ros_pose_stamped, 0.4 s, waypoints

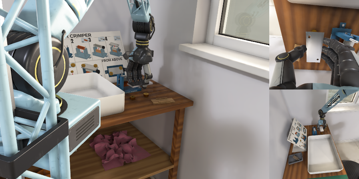R 782 -19 85, 0 0 -100, 60 80 0, 46, tips 0 -36 176, 30 34 178, 0 34 178, -30 34 178. Camera -387 -409 522, 88 31 -36, 35 -94 4
pose: {position: {x: 0.7819, y: -0.0194, z: 0.0847}, orientation: {x: -0.317, y: -0.949, z: 0.000, w: 0.002}}
gripper: {position: 0.0464}
thumb: {thumb_x: 0.0000, thumb_y: -0.0356, thumb_z: 0.1756}
index: {index_x: 0.0303, index_y: 0.0341, index_z: 0.1782}
middle: {middle_x: 0.0000, middle_y: 0.0340, middle_z: 0.1779}
ring: {ring_x: -0.0303, ring_y: 0.0340, ring_z: 0.1779}

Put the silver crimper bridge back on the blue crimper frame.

pose: {position: {x: 0.8163, y: 0.0151, z: 0.1587}, orientation: {x: -0.317, y: -0.949, z: 0.001, w: 0.004}}
gripper: {position: 0.0316}
thumb: {thumb_x: 0.0000, thumb_y: -0.0161, thumb_z: 0.1699}
index: {index_x: 0.0303, index_y: 0.0225, index_z: 0.1754}
middle: {middle_x: 0.0000, middle_y: 0.0225, middle_z: 0.1752}
ring: {ring_x: -0.0303, ring_y: 0.0225, ring_z: 0.1752}
